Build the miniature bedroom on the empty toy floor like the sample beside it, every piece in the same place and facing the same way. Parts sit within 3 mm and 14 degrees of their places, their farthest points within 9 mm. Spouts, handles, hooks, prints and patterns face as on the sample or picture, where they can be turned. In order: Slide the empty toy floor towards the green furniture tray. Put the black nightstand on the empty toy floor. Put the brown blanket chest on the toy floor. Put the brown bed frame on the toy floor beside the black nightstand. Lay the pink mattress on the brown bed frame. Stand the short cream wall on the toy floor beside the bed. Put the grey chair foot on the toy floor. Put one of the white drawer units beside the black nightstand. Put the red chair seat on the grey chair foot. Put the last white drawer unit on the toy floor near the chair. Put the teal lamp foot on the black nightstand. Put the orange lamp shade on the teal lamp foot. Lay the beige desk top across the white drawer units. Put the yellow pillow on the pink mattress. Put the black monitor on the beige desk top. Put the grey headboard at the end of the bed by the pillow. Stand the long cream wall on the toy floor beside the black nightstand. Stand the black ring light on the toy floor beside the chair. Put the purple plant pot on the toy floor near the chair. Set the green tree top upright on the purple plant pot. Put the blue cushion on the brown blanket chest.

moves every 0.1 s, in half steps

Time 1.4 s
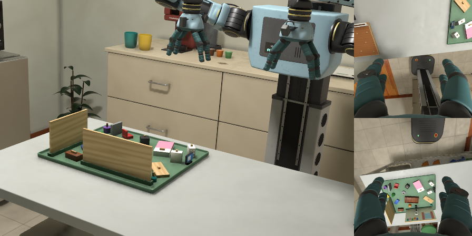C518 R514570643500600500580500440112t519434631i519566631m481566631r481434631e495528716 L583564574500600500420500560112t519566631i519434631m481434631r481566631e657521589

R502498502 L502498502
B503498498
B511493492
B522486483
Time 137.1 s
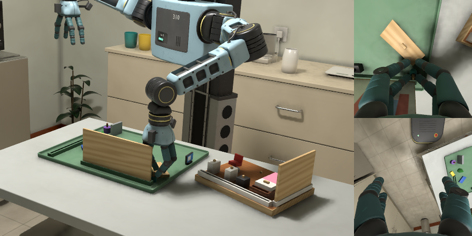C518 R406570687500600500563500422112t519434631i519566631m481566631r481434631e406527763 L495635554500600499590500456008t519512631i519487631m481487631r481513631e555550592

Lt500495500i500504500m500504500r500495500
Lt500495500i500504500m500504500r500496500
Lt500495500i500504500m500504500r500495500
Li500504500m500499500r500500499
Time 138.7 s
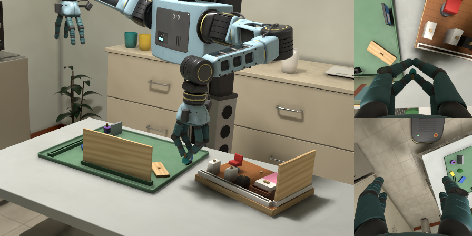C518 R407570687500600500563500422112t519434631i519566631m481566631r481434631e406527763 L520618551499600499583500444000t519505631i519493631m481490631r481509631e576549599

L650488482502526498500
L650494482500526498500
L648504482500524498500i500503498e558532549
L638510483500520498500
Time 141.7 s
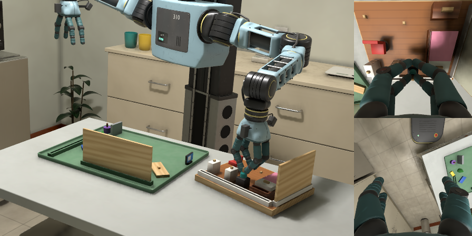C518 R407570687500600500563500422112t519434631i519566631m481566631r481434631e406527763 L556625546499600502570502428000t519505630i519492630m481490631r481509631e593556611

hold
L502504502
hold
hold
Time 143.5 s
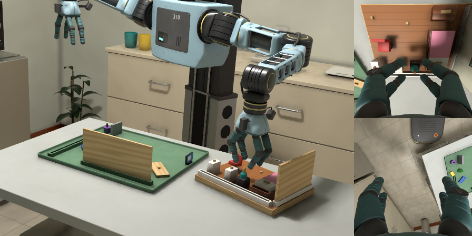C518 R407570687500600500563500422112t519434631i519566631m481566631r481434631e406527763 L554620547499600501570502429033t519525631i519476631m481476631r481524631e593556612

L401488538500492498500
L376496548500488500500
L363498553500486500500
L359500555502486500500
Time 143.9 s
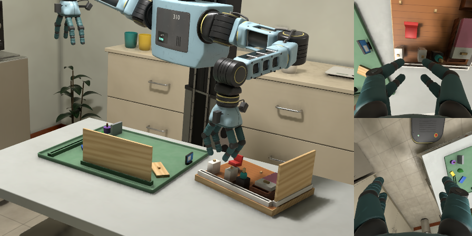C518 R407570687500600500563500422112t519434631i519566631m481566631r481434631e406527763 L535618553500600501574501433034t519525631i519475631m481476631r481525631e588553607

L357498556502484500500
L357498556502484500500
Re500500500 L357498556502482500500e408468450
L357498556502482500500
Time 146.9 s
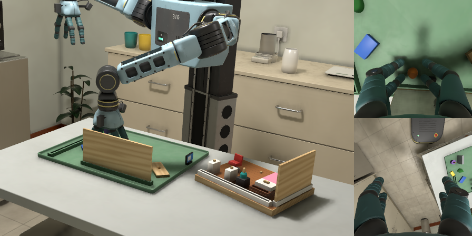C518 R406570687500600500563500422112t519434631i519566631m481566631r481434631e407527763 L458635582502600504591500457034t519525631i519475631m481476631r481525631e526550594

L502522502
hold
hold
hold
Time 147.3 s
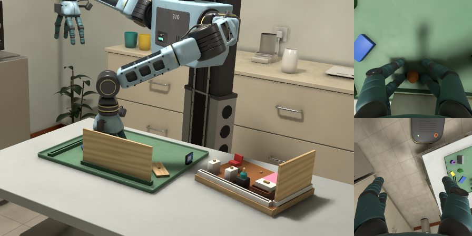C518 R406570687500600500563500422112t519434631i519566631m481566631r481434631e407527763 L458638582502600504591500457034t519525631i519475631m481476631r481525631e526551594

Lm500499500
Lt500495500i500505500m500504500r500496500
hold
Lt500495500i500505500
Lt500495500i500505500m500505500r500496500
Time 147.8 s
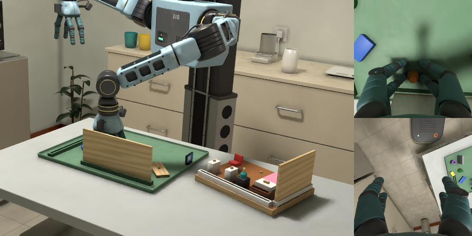C518 R406570687500600500563500422112t519434631i519566631m481566631r481434631e406527763 L458638582502600504590500457025t519521631i519480631m481477631r481522631e526551594

Lr500496500
Lm500505500r500496500
Li500502500m500502500r500499500
Lt500495498i500507498m500507498r500494498
Lt500493497i500511496m500511496r500490496
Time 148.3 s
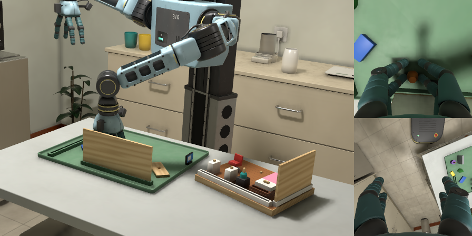C518 R406570687500600500563500422112t519434631i519566631m481566631r481434631e406527763 L458638582502600504590500457016t519516631i519484631m481480631r481519631e526551594

L504500500r500490497
L504494500t500504502i500495502m500503501r500499501
L504478500i500492503m500503501r500499501
L502456502t500505502m500504501r500498501
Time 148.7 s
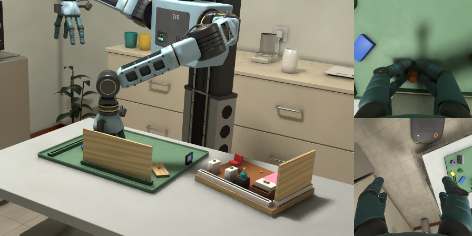C518 R406570687500600500563500422112t519434631i519566631m481566631r481434631e406527763 L458638582502600504590500457008t519513630i519489629m481481631r481518631e526551594

L502420502
L502394502m500504499r500496500
L504392502m500505499
L510412499r500495499
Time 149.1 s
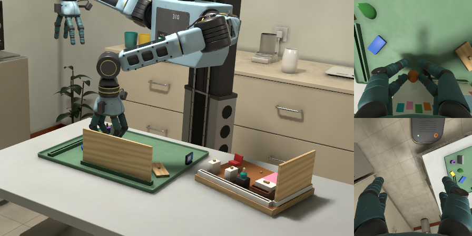C518 R406570687500600500563500422112t519434631i519566631m481566631r481434631e407527763 L458622582502600504591500457017t519517631i519484631m481482632r481519632e530545593

L539444487500504500500
L572468476500506500500m500505498r500494498
L608486461500510500500e595492492
L630494455500512498500m500506498r500493498
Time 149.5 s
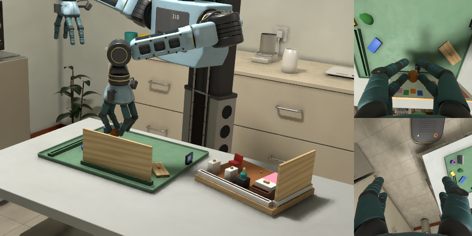C518 R406570687500600500563500422112t519434631i519566631m481566631r481434631e406527763 L468615578501600503589500455017t519517631i519484631m481482632r481519632e540542592

L645498450500514498500m500506498r500493497
L649500450500514498500
L649500448500516498500m500507497r500493497
L647500448500516498500r500493497
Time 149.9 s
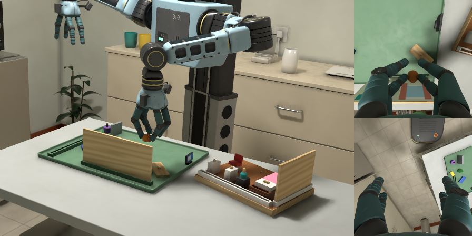C518 R407570687500600500563500422112t519434631i519566631m481566631r481434631e407527763 L492615569501600503585500447017t519517631i519484631m481482632r481518631e562544594

L647500448500518498500m500508497
L647500448500518498500r500492497
L649500448500518498500
L649500448500516498500m500508497
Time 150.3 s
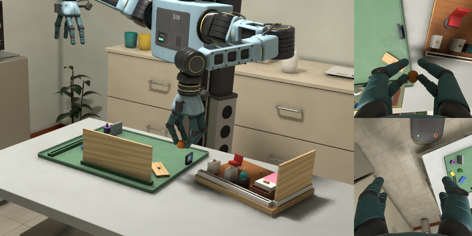C518 R407570687500600500563500422112t519434631i519566631m481566631r481434631e407527763 L514615561502600503580501440017t519517631i519484631m481482631r481518631e579550601

L649500450500516498500m500509497r500491497
L647500450498516498500
L645504450498514498500e541524536
L634508453498512498500e532520529
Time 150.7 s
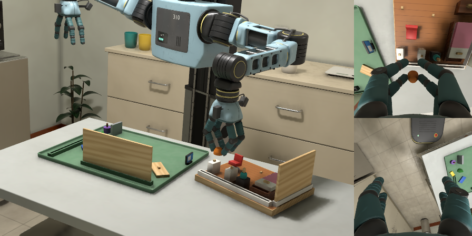C518 R407570687500600500563500422112t519434631i519566631m481566631r481434631e406527763 L542615551502600503573501432017t519517631i519484631m481482631r481518631e590554608

L603518466m500510497r500490497e519514518
L568524480e507506507
L535522489498502498500e502504502
L516514495
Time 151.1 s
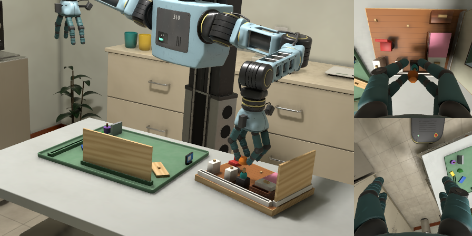C518 R407570687500600500563500422112t519434631i519566631m481566631r481434631e407527763 L556619546502600503571501429017t519517631i519484631m481482631r481518631e592556611

Lm500511497r500489497
L504500502
hold
hold
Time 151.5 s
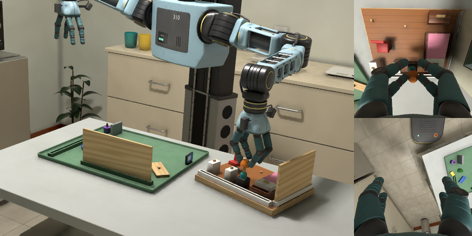C518 R407570687500600500563500422112t519434631i519566631m481566631r481434631e407527763 L557619546503600503571500429017t519517631i519484631m481482632r481518631e593556611

Lm500512496r500488497
hold
hold
L498496504r500488496
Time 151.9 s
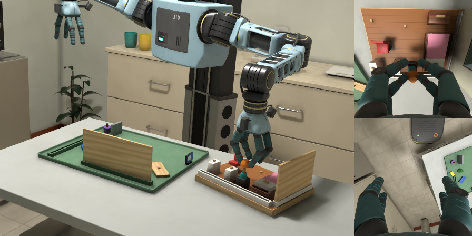C518 R407570687500600500563500422112t519434631i519566631m481566631r481434631e406527763 L557619546503600503571500429017t519517631i519484631m481482632r481518632e593556611

hold
Lm500513496
Lr500487495
Lm500513495
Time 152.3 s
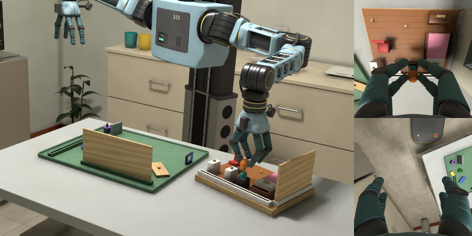C518 R407570687500600500563500422112t519434631i519566631m481566631r481434631e406527763 L556619546503600503571500429017t519517631i519484631m481482632r481518632e593556611

hold
Lm500514495r500487495
L500500502
L500504502r500487494
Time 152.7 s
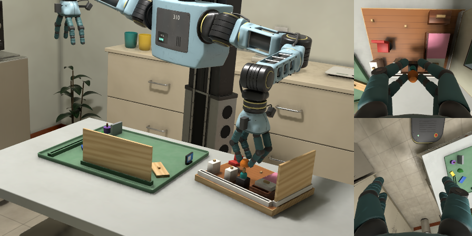C518 R407570687500600500563500422112t519434631i519566631m481566631r481434631e406527763 L556619546503600503571500429017t519517631i519484631m481482632r481518632e593556611

L498508502
L500508502r500486494
L500508502
L500506502m500515494
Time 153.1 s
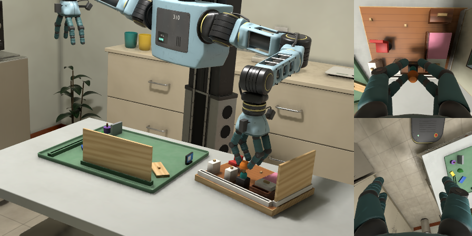C518 R407570687500600500563500422112t519434631i519566631m481566631r481434631e406527763 L556621546503600503571500429017t519517631i519484631m481482632r481517631e592556611

L500506502
hold
L502504504r500485495
hold
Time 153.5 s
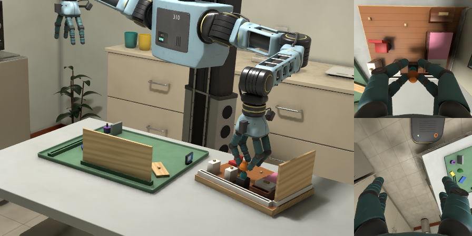C518 R407570687500600500563500422112t519434631i519566631m481566631r481434631e407527763 L556622546503600502571500429017t519517631i519484631m481483631r481518631e592556611

Lm500515494
L500500502
Lr500484494
hold
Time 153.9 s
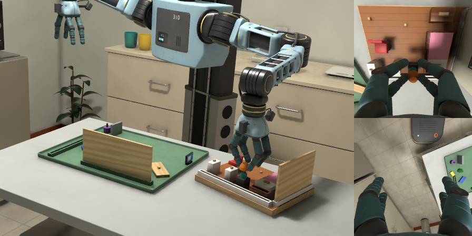C518 R407570687500600500563500422112t519434631i519566631m481566631r481434631e406527763 L556622546503600502571500429017t519517631i519484631m481483631r481518631e592556611

Lt500498499i500504498m500508497r500492497
Lt500492497i500512495m500513495r500487495
Lt500487495i500520491m500521491r500479491
Lt500485493i500522489m500527487r500473487
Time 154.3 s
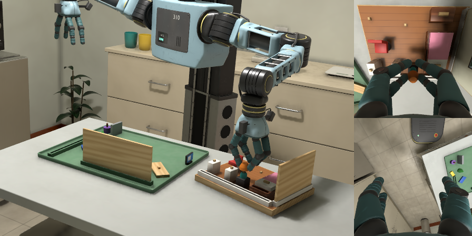C518 R407570687500600500563500422112t519434631i519566631m481566631r481434631e406527763 L556622546503600502571500429000t519509628i519493627m481483631r481518631e592556611

Lt500490495i500515492
Lt500498499i500504498m500518493r500482493
Lt500505502i500494503m500508498r500492498
Lt500507503i500492504m500505499r500495499
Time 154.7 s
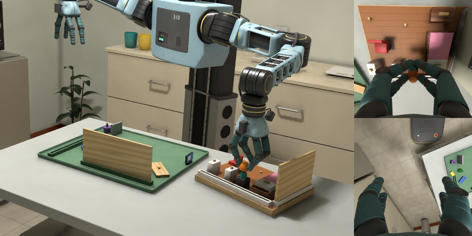C518 R407570687500600500563500422112t519434631i519566631m481566631r481434631e406527763 L556622546503600502571500429000t519510629i519494627m481483631r481518631e592556611

Li500493503
Lt500497499i500504498m500515495r500485495
Lt500489495i500515492m500524489r500476489
Lt500487494i500518490m500527487r500473487
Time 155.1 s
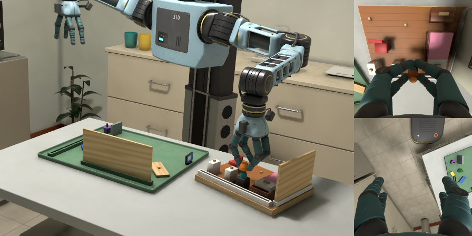C518 R407570687500600500563500422112t519434631i519566631m481566631r481434631e406527763 L556622546503600502571500429000t519508628i519496626m481483631r481518631e592556611

Li500514493
Lt500498499i500503498m500518492r500482493
Lt500505502i500494503m500508498r500492498
Lt500507502i500491503m500505498r500495498
Lt500505502
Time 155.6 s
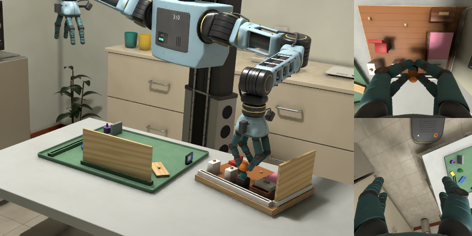C518 R407570687500600500563500422112t519434631i519566631m481566631r481434631e406527763 L556622546503600502571500429003t519512629i519493628m481483631r481518631e592556611

L502502502t500497499i500504499m500515495r500485495
Lt500489495i500515492m500524489r500476489
Lt500487494i500519490m500527487r500473487
Li500514493r500474488
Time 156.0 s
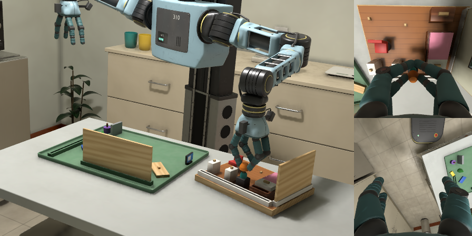C518 R407570687500600500563500422112t519434631i519566631m481566631r481434631e407527763 L556622546503600502571500429000t519508627i519497626m481483631r481517631e592556611

Lt500498500i500503499m500518493r500482494
Lt500505502i500493503m500508497r500492498
Lt500507503i500491504m500505499r500495499
Lt500505502i500492503
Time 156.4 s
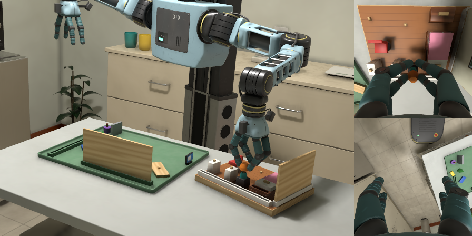C518 R407570687500600500563500422112t519434631i519566631m481566631r481434631e407527763 L556622546503600502571500429006t519513630i519491629m481482631r481518631e592556611

Lt500497499i500504498m500515495r500485495
Lt500488495i500516492m500524489r500476490
Lt500487494i500519490m500527487r500473488
Lr500474487
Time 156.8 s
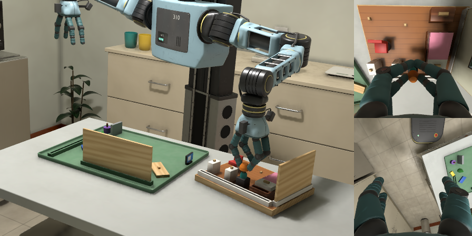C518 R407570687500600500563500422112t519434631i519566631m481566631r481434631e406527763 L556622546503600502571500429000t519508628i519497626m481483631r481517631e592556611

Lt500498499i500503498m500518493r500482493
Lt500505502i500494502m500508497r500492497
Lt500507502i500491503m500505498r500495498
hold
Lt500497499i500504499m500515495r500485495
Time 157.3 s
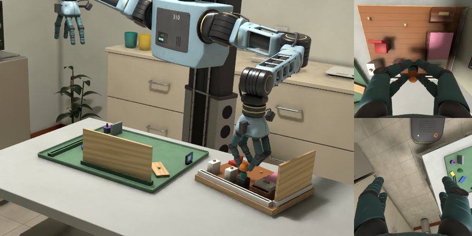C518 R407570687500600500563500422112t519434631i519566631m481566631r481434631e406527763 L556622546503600502571500429006t519513629i519491628m481482631r481518631e592556611

Lt500489496i500515493m500524490r500476490
Lt500487494i500519490m500527487r500473487
Lt500491496i500513493r500474488
Lt500498499i500503498m500518493r500482493
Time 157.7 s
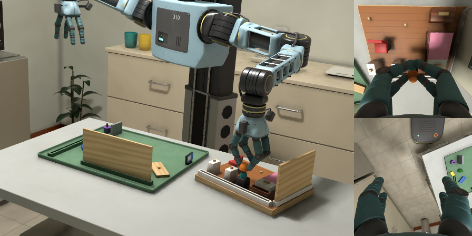C518 R407570687500600500563500422112t519434631i519566631m481566631r481434631e407527763 L556622546503600502571500429000t519508627i519497626m481484631r481517631e592556611

Lt500505502i500494503m500508498r500492498
Lt500507503i500491504m500505499r500495499
Li500492503
Lt499497499i500504498m500515495r500485495
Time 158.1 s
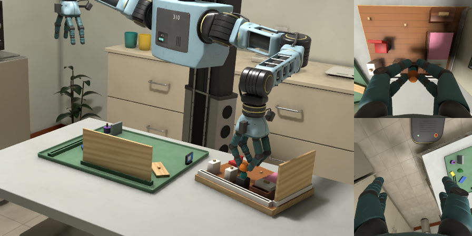C518 R407570687500600500563500422112t519434631i519566631m481566631r481434631e406527763 L556622546503600502571500429009t519514630i519489629m481483631r481518631e592556611

Lt499489495i500516492m500524489r500476489
Lt500487494i500519490m500527487r500473487
Li500513493m500526487
Lt500498500i500503499m500517493r500482493
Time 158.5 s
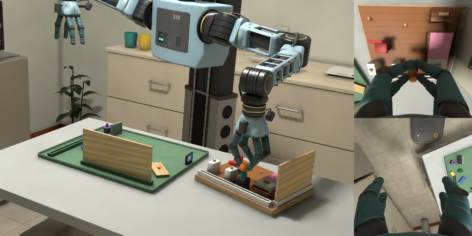C518 R407570687500600500563500422112t519434631i519566631m481566631r481434631e406527763 L556622546503600502571500429000t519508627i519497626m481484631r481517631e592556611

Lt500505502i500493503m500507498r500493498
Lt500507503i500491504m500505499r500495499
Lt500505502i500492503
Lt500500499i500499500m500509497r500491497
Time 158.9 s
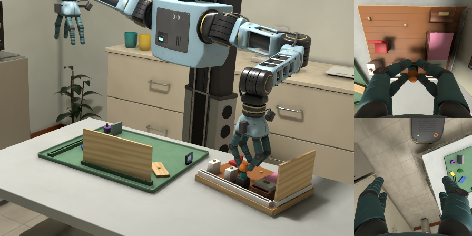C518 R407570687500600500563500422112t519434631i519566631m481566631r481434631e406527763 L556622546503600502571500429008t519514630i519490629m481482631r481518631e592556611

L500504502t500497498i500504498m500511496r500489496
L500510502t500496499i500506498m500512496r500488496
L500512502t500497499i500505498m500513495r500487495
Lt500496499i500505498m500514495r500485495
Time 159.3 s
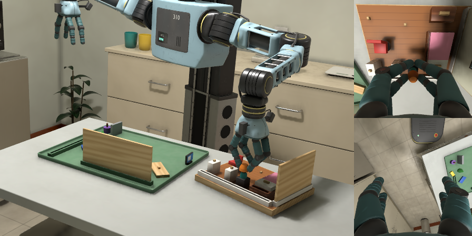C518 R407570687500600500563500422112t519434631i519566631m481566631r481434631e406527763 L556623546503600502571500429000t519510628i519494627m481483631r481518631e592556611

L502508502i500505498m500516494r500484494
Lt500496499i500505498m500517494r500483494
Lt500499500i500502499m500514495r500486495
Lt500505502i500493503m500505499r500495499
L502506502t500506502i500492503m500504499r500496499
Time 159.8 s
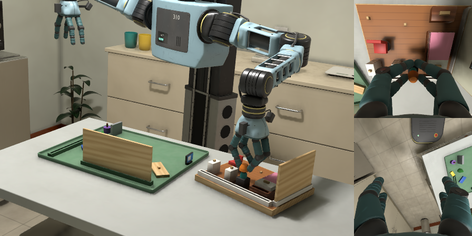C518 R406570688500600500563500422112t519434631i519566631m481566631r481434631e406527763 L556623546502600502571500429002t519511629i519493628m481483631r481518631e592556611

L502502502502500498500t500510502i500487503m500498500r500501500
L500498502t500513501i500484502m500492500r500506500
Lt500512501i500485502m500491500r500508500
L500496502i500489501m500492500r500508500
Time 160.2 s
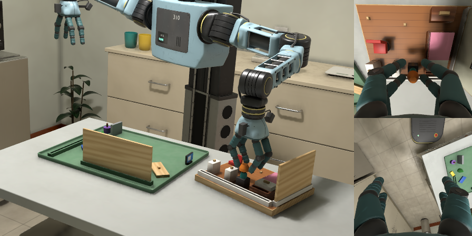C518 R407570687500600500563500422112t519434631i519566631m481566631r481434631e407528763 L556623546503600503571500429029t519523631i519479631m481477631r481523631e592556610

Lr500505500
Lm500498500r500502500
Lt500501500
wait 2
L500480502t500503500i500497500m500497500r500503500
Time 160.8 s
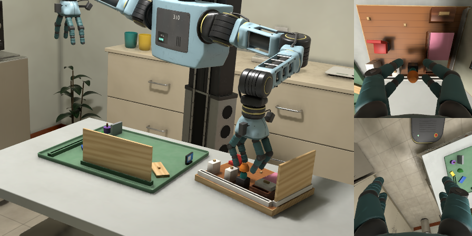C518 R407570687500600500563500422112t519434631i519566631m481566631r481434631e407527763 L556623546503600503571500429038t519527631i519473631m481473631r481527631e592556610

L498462504500504500500
L481456510500514500500
L456464518500532500500r500501500
L419478531500564502500
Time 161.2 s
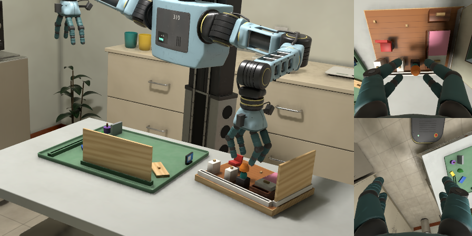C518 R407570687500600500563500422112t519434631i519566631m481566631r481434631e407527763 L553617547503600503565500424043t519530631i519471631m481470631r481530631e592555611

L390490543500596502500
L376496548500620502500
L373500550500630502500
L378502548502632504500
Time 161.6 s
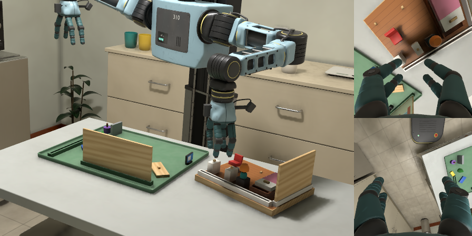C518 R406570687500600500563500422112t519434631i519566631m481566631r481434631e407527763 L534616554504600500508500400043t519530631i519470631m481470631r481530631e587553606

L382506546502632504500
L382514546504634504500e437478461
Re500496500 L380526546504632504500e425474458
L378546548504624504500e413474459
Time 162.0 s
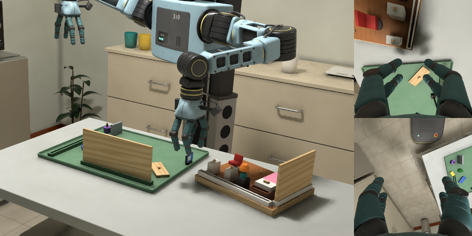C518 R407570687500600500563500422112t519434631i519566631m481566631r481434631e406527763 L513618561502600500435501424043t519530631i519470631m481470631r481530631e577549600

L384562545502608504500e403484460
L415564533502578502500e420492471
L450558522500548502500
L479540510
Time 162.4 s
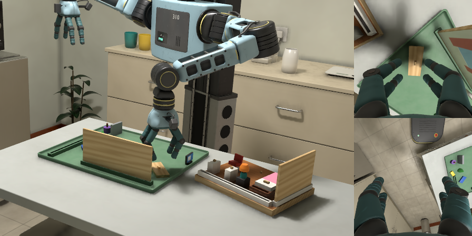C518 R406570687500600500563500422112t519434631i519566631m481566631r481434631e407527763 L498627567502600500407502464043t519530631i519470631m481470631r481530631e563547594

L494522505
L500508502500502502500
hold
hold
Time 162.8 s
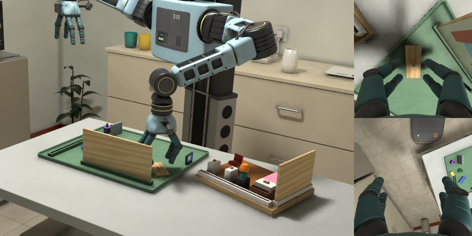C518 R407570687500600500563500422112t519434631i519566631m481566631r481434631e407527763 L496632568501600500405501470043t519530631i519470631m481470631r481530631e562548594

L500498502
hold
L500500502
L500514500500498502500
L500530498
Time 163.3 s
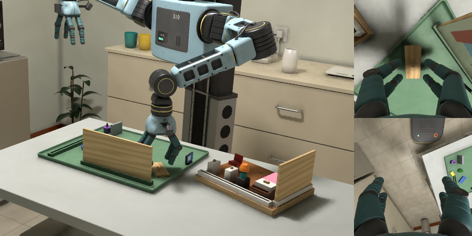C518 R407570687500600500563500422112t519434631i519566631m481566631r481434631e407527763 L496633567500600500405500470043t519530631i519470631m481470631r481530631e562548594

L500540498
L502538498
L502524500
hold
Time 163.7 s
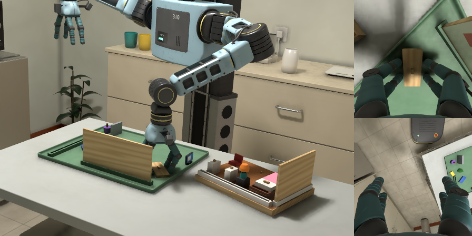C518 R406570687500600500563500422112t519434631i519566631m481566631r481434631e407527763 L496638567500600500405500469043t519530631i519470631m481470631r481530631e560550593

hold
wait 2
Lt500495500i500505500m500505500r500495500
hold
hold
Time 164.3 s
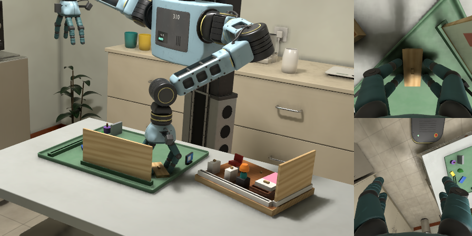C518 R406570687500600500563500422112t519434631i519566631m481566631r481434631e407527763 L496638567500600500405500469039t519527631i519472631m481472631r481527631e560550593

Lt500496500i500505500m500505500r500495500
Lt500498500i500503500m500502500r500498500
Lt500496499i500506499m500506499r500494499
hold
L502500502t500496499i500507498m500507498r500493498
L500490502
